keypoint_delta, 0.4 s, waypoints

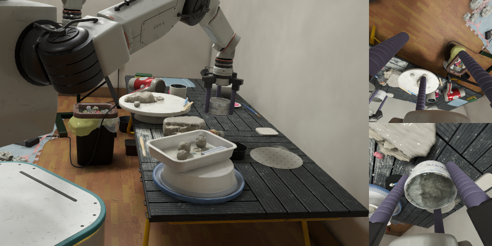R 162 413 1384, 0 100 0, -1 0 100, 87. L -377 298 1403, 0 100 0, -82 0 57, 116. Camera 529, 3 33 94, 100 -9 0

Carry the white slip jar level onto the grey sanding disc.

R541503475501501505501501496 L500500500500500500500500500
